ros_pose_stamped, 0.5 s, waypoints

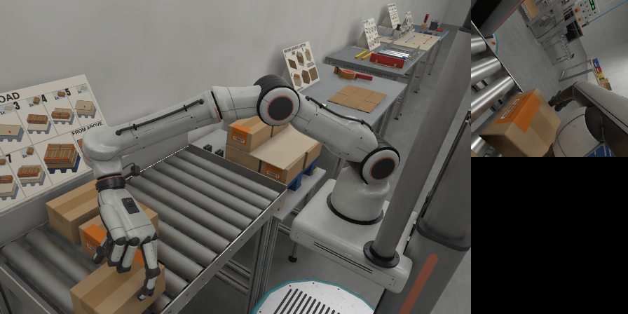R 416 598 157, 0 42 -91, -100 -4 -1, 135, tips 21 -12 176, 34 145 178, 9 145 178, -14 57 94, -31 55 84. Base. Camera -65 935 816, 45 -73 -51, -82 -56 9
pose: {position: {x: 0.4158, y: 0.5983, z: 0.1575}, orientation: {x: -0.705, y: 0.676, z: 0.151, w: 0.154}}
gripper: {position: 0.1353}
thumb: {thumb_x: 0.0213, thumb_y: -0.0116, thumb_z: 0.1764}
index: {index_x: 0.0339, index_y: 0.1449, index_z: 0.1781}
middle: {middle_x: 0.0088, middle_y: 0.1451, middle_z: 0.1779}
ring: {ring_x: -0.0138, ring_y: 0.0569, ring_z: 0.0937}
little: {little_x: -0.0305, little_y: 0.0551, little_z: 0.0844}
base: {forward: 0.0000, left: 0.0000, turn_left: 0.000}

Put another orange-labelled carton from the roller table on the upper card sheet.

pose: {position: {x: 0.4157, y: 0.5977, z: 0.1486}, orientation: {x: -0.705, y: 0.676, z: 0.150, w: 0.155}}
gripper: {position: 0.1345}
thumb: {thumb_x: 0.0213, thumb_y: -0.0101, thumb_z: 0.1765}
index: {index_x: 0.0339, index_y: 0.1435, index_z: 0.1780}
middle: {middle_x: 0.0088, middle_y: 0.1437, middle_z: 0.1779}
ring: {ring_x: -0.0139, ring_y: 0.0568, ring_z: 0.0938}
little: {little_x: -0.0303, little_y: 0.0551, little_z: 0.0845}
